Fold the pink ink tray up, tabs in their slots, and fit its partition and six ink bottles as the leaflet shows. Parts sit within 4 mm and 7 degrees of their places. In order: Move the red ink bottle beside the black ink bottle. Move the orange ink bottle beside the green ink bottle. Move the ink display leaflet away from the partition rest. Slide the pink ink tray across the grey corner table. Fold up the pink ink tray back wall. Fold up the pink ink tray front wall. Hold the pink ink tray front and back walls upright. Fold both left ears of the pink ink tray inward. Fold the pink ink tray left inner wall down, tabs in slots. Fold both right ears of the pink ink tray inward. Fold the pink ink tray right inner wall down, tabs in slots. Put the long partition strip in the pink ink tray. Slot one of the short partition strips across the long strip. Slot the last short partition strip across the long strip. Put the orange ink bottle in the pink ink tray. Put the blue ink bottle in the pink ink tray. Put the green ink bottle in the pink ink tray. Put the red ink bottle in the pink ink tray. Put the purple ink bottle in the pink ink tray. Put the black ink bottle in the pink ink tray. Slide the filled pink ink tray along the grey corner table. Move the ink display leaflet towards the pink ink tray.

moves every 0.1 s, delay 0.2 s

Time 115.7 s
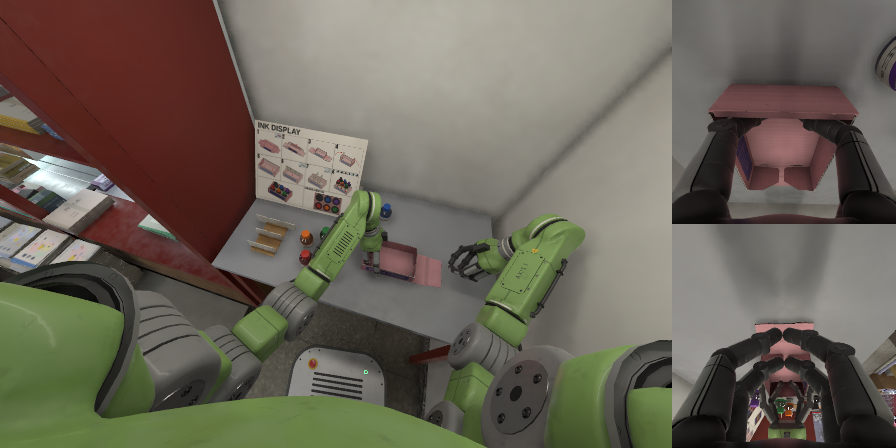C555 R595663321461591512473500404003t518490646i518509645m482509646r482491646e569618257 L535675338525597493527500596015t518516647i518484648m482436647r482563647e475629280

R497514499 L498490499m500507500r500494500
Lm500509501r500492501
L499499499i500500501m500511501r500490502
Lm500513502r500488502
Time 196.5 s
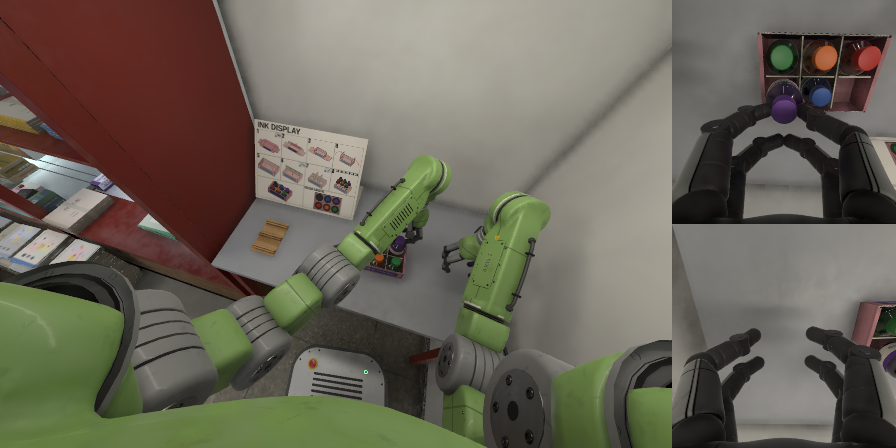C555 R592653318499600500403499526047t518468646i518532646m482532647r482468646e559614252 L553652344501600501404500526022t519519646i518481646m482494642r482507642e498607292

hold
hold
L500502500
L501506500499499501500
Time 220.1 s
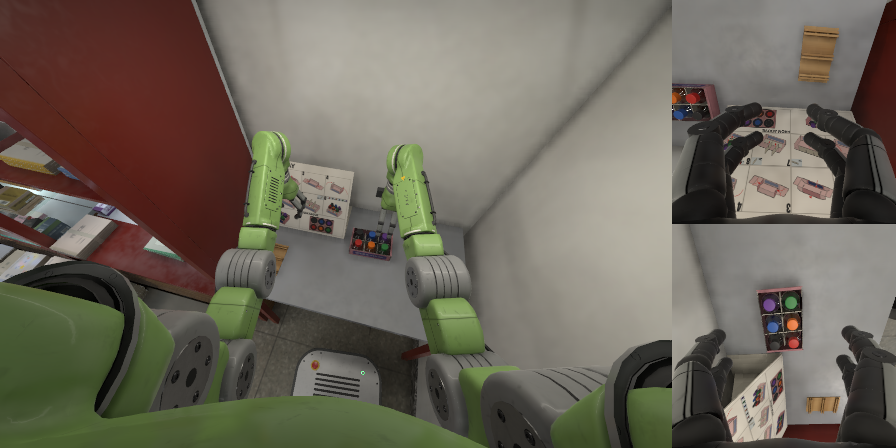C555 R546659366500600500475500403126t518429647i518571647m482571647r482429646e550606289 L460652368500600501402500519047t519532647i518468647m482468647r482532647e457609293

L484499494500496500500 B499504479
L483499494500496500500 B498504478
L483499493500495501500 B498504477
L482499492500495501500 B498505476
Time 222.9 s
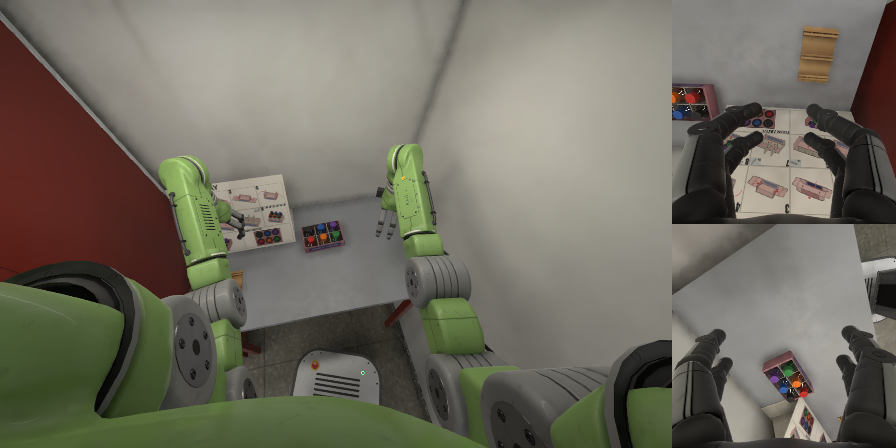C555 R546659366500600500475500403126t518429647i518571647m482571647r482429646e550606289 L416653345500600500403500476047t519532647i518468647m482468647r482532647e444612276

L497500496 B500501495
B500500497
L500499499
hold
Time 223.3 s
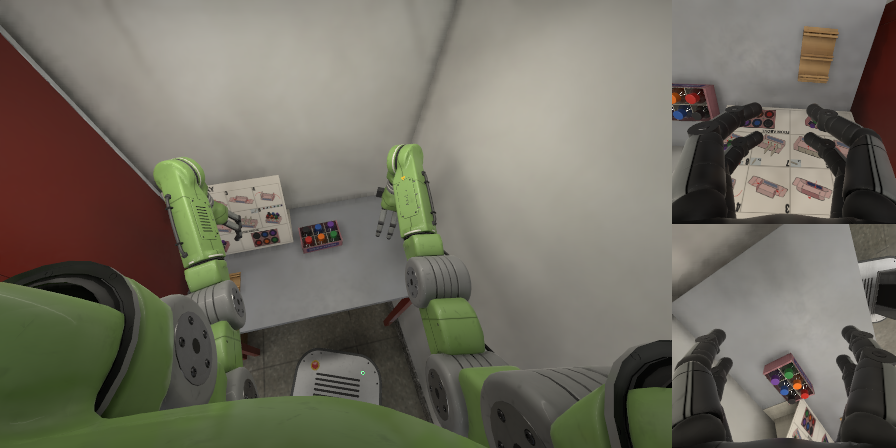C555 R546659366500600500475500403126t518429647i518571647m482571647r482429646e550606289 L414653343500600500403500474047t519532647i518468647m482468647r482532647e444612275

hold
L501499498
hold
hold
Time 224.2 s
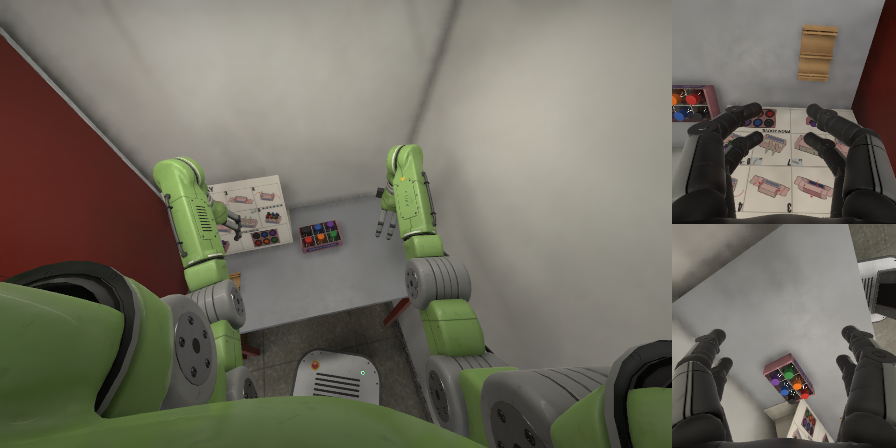C555 R545660363500600501473500404126t518429647i518571647m482571647r482429646e550608286 L413652346499600502401500483046t519531647i518469647m482468647r482532647e443612277

R477523435499511500500 L481487553510548509500t500499500i500501500m500501500r500499500
R478523436498511501500 L482487553510548511500
R479523437498511501500 L482487554510547513500t500502501r500502501
R479523437499510500500 L483488553510546514500
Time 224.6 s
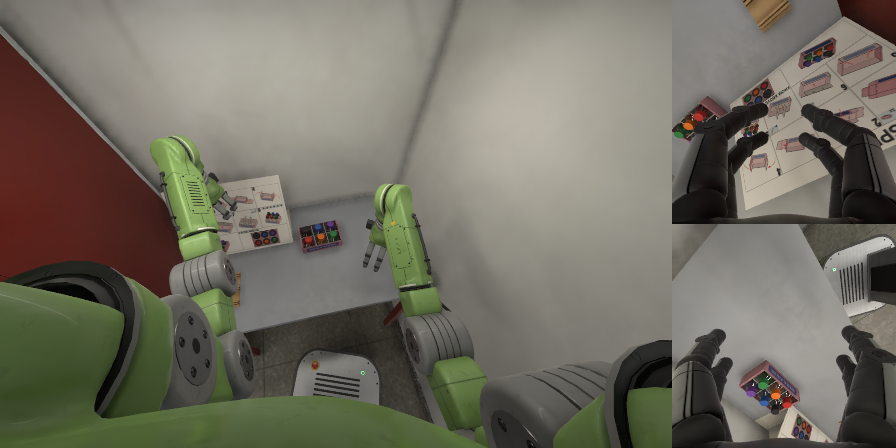C555 R536669338500600502458502409126t518429647i518571647m482571647r482429646e549619261 L405648368497599515412490547033t519525646i518476646m482475646r482525646e437608291

R479522436499510500500 L485489547508541514500
R478522435499511501500 L488490538507533513500
R478523436499511501500 L493493522505519508500
R478523436499511501500
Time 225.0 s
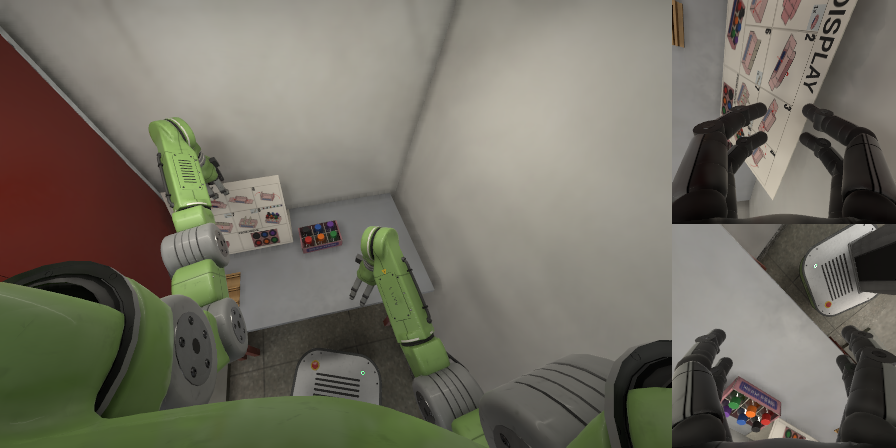C555 R527678312501600501445501416126t518429647i518571647m482571647r482429646e553626239 L398643390494596528460472587038t519527647i518473647m482473646r482527647e432601303

R479523435499511501500 L500498499502502501500
R479523435499511501500
R478523436499511501500
R478521439499510501500
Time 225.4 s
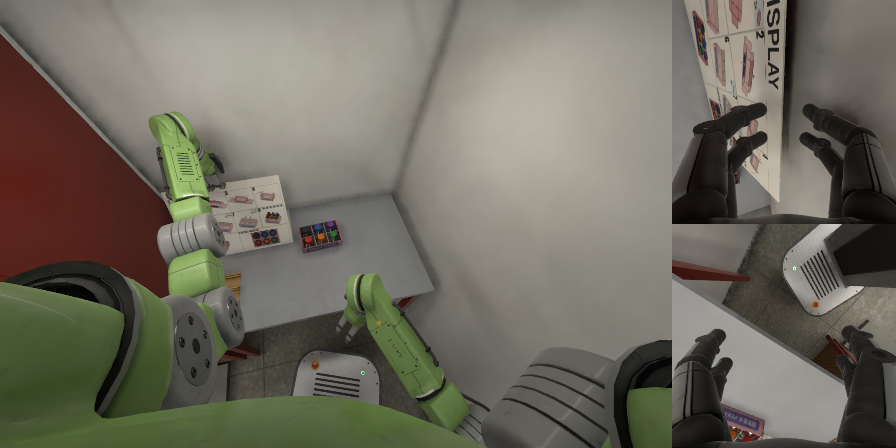C555 R518688287501600501433501426126t518429647i518571647m482571647r482429646e564629224 L396642396493594533478467592038t519527647i518473647m482473646r482527647e431599306

R482518448499509502500
R487514460498507502500
R493508476
R497503489499501501500
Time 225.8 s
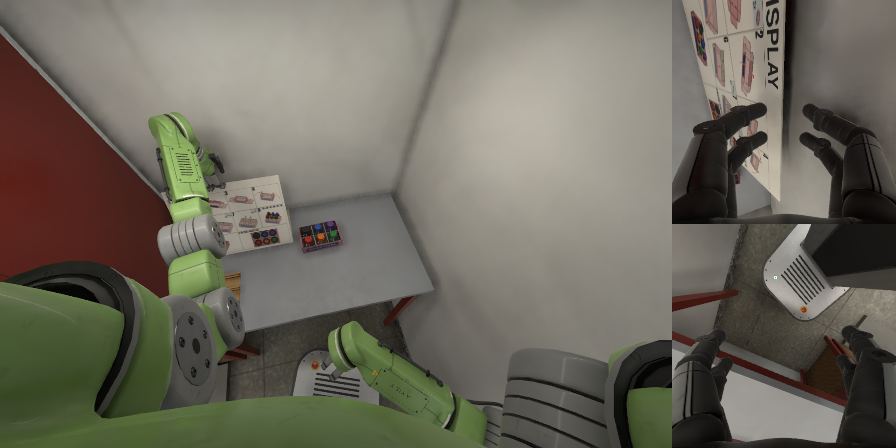C555 R510696263501600502423502436126t518429647i518571647m482571647r482429646e577631226 L396642396492594533479466592038t519527647i518473647m482473646r482527647e431600306

hold
hold
Re499506499 L501512500t500497500i500503500m500502500r500497500e500499501
L500524501t500495500i500505500m500505500r500495500
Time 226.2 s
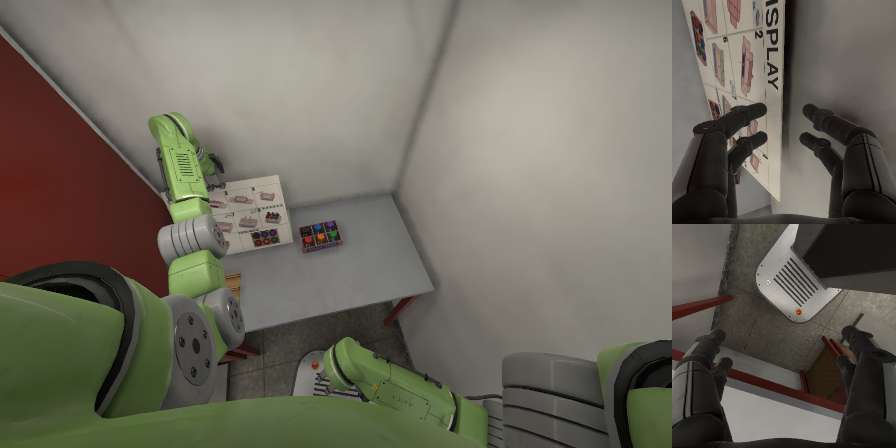C555 R508698257500600500421500439126t518429647i518571647m482571647r482429646e579632228 L396642396492594533478466592038t519527647i518473647m482473646r482527647e431600306

L500531500t500495500i500505500r500495500
L500526499500500501500t500495500i500505500m500505500r500495500
L501517498497500500500t500495500i500505500m500505500r500495500
L501505498495500499500t500495500i500505500m500505500r500495500
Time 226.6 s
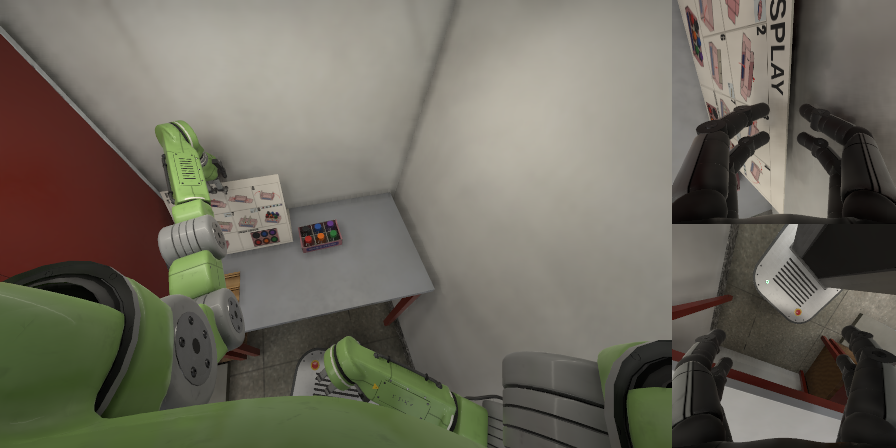C555 R508697257500600500421500439126t518429647i518571647m482571647r482429646e579632228 L395649397493594533478466592030t519523647i518477647m482477646r482523647e431601306

L501498499493500499500t500495500i500505500m500505500r500495500
L501498499493500498500t500495500i500505500m500505500r500495500
L500498499493500499500t500495500i500506500m500505500r500495500
L500499499494500499500t500495500i500503500m500505500r500495500
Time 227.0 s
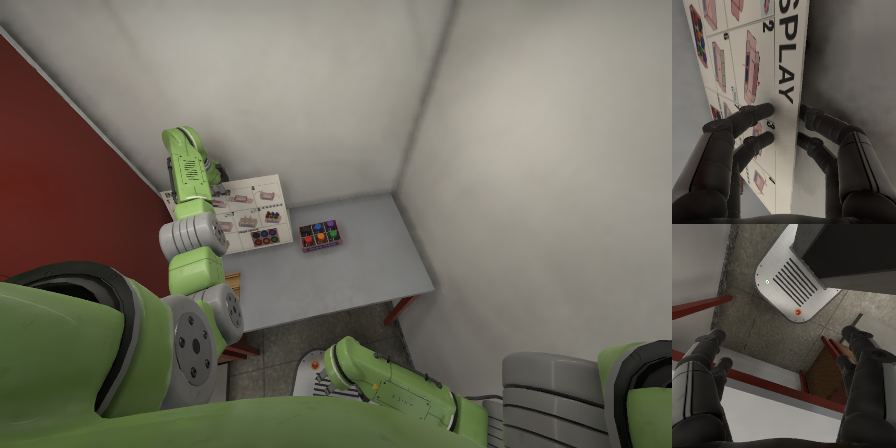C555 R508698257500600500421500439126t518429647i518571647m482571647r482429646e579633228 L396654396494596527478473594018t519517647i518482647m482482646r482518647e430599309

L501498499t500495500i500500499m500505500r500495500
Lt500501500i500499499m500500499r500495500
Lr500495500
L501499498m500499499r500495500
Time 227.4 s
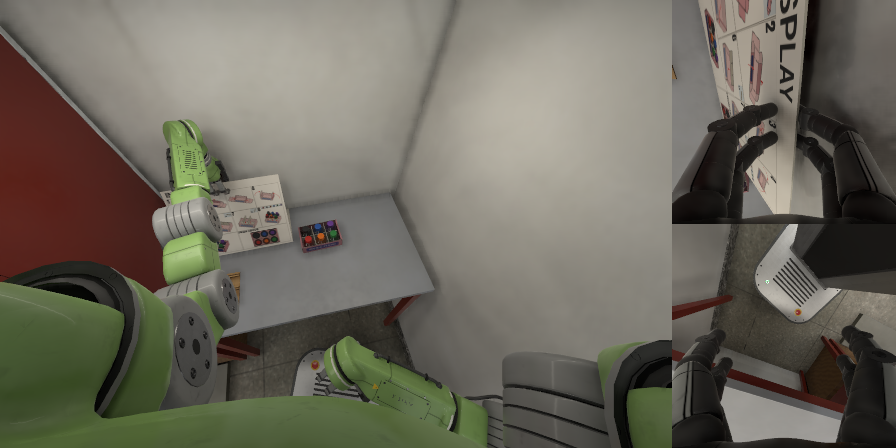C555 R508698257500600500421500439126t518429647i518571647m482571647r482429646e579633227 L395654396495598519478480596011t519512647i518485647m482486647r482512647e429594313

L502497494r500495499
L503494488t500491497i500510497m500510497r500490495
L505492481501500500500t500484493i500521491m500521491r500480488
L506489477t500479490i500528486m500528486r500473483
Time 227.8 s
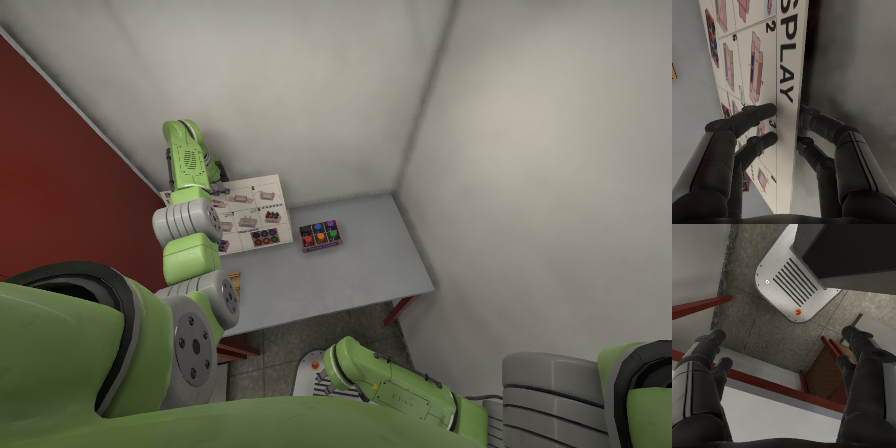C555 R508698257500600500421500439126t518429647i518571647m482571647r482429646e579632227 L396653396495598519478480596013t519514647i518485646m482485646r482508647e429595312

L506489475501500500500t500483491m500527486r500473483
L506489476t500485492
L506491477t500486493m500526486
L506491477
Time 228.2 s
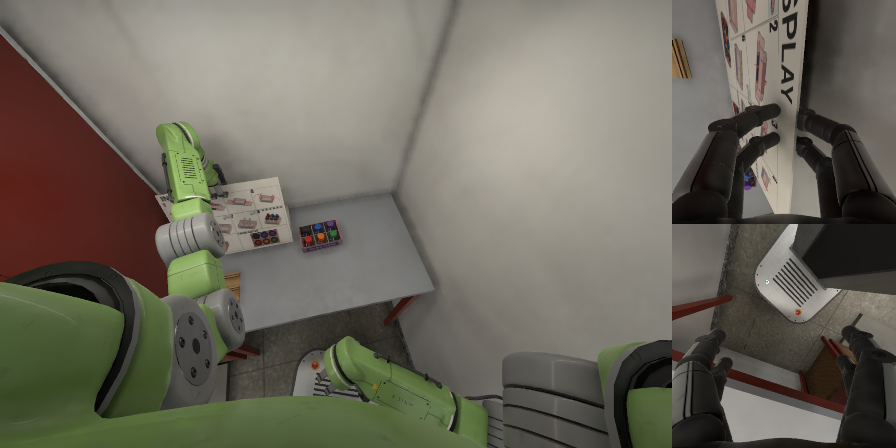C555 R508698257500600500421500439126t518429647i518571647m482571647r482429646e579633228 L398650387495598520478480595002t519507645i518489645m482489645r482506646e431599305

L506491476i500523488
L506491476
R501499499 L506489477
L506486478
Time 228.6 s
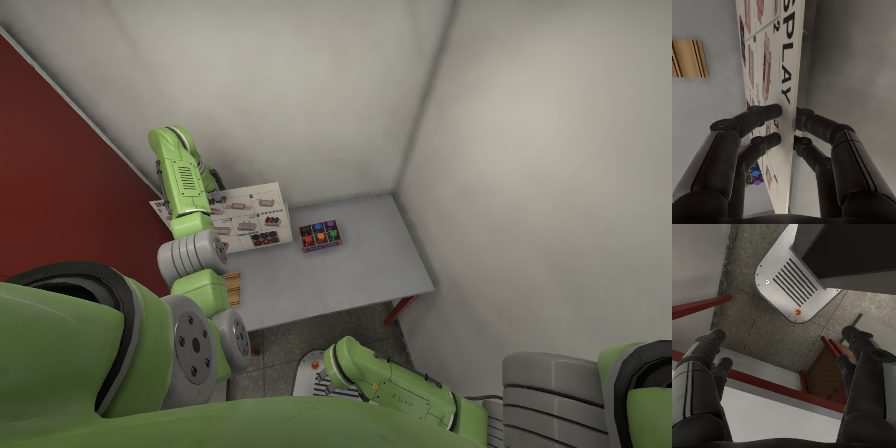C555 R508698257500600500421500439126t518429647i518571647m482571647r482429646e579633227 L400647378495598520478479595000t519506644i518491645m482490645r482505645e434601296

L505483479
L505479481
Re500499500 L510469486e504494495
L516459491e504491500
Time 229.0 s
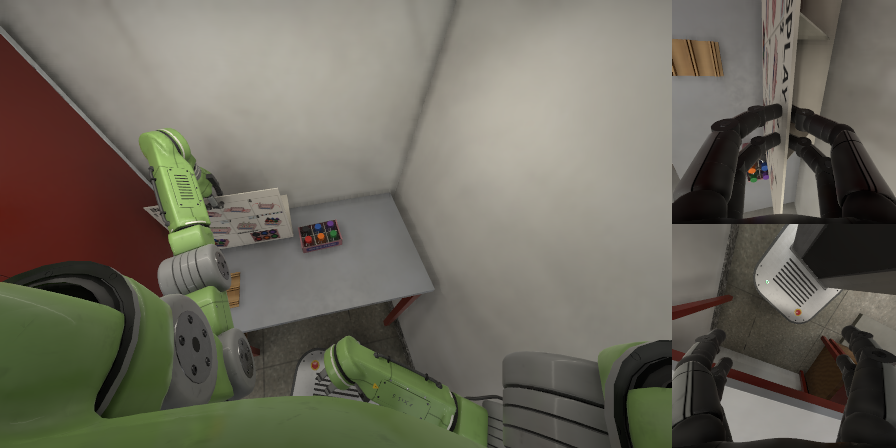C555 R508697257500600500421500439126t518429647i518571647m482571647r482429646e579632228 L402642369495598521478479595000t519505644i518492645m482490645r482504644e437602289

Re500498500 L525458495e506492504
Re500498500 L532463495e510495504
L541473494e514497499
Re500498500 L546482493t500488494i500521488r500476486e517500496
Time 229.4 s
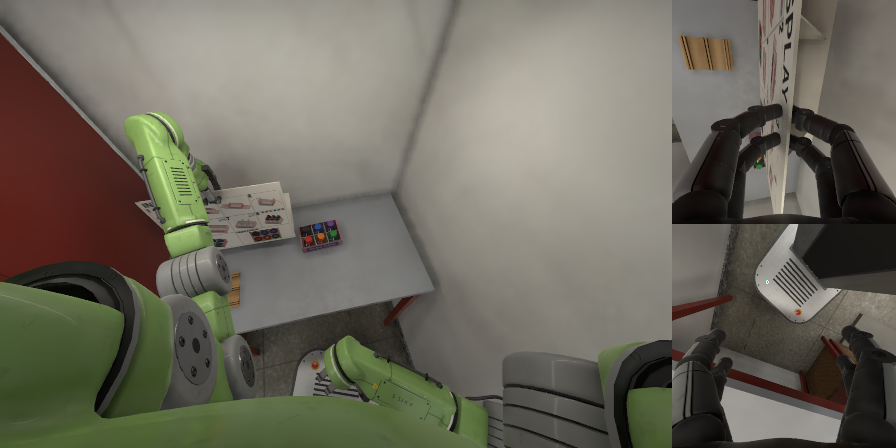C555 R508698257500600500421500439126t518429647i518571647m482571647r482429646e579632228 L408629365495598521478479595000t519506644i518492645m482490645r482504644e439600288

L548491492e519504493
L549497491
L549502490
L548505490
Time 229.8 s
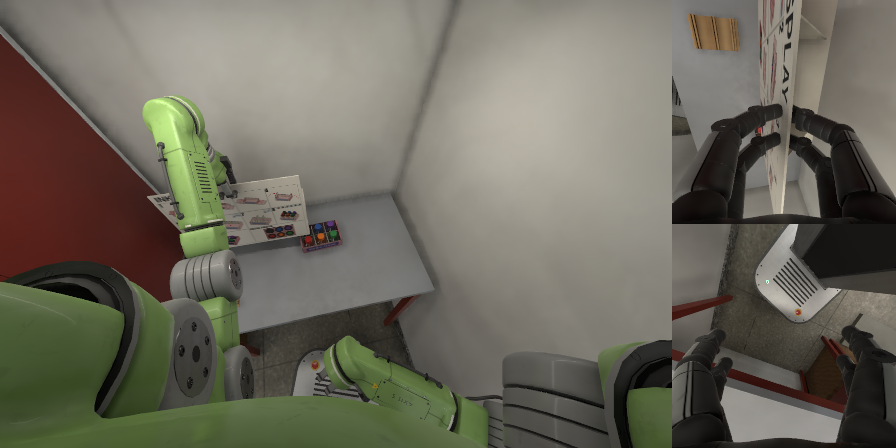C555 R508698257500600500421500439126t518429647i518571647m482571647r482429646e579631228 L425622363495598521478479595000t519506644i518492644m482490645r482504645e445600286

L548508489
L547509487
L546509486
L546509485
